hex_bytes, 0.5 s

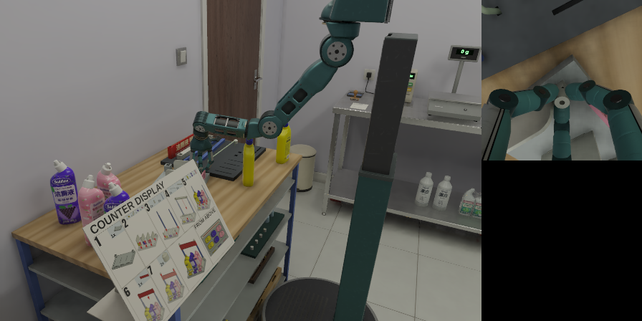R -155 667 1393, -2 100 -3, 19 -2 -98, 9, tips 0 -13 151, 11 7 151, -11 7 152. Base. Camera 718, 1 41 91, 100 -2 0

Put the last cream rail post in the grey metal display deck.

80480082D800800800F32800800800800800800800800800800800800
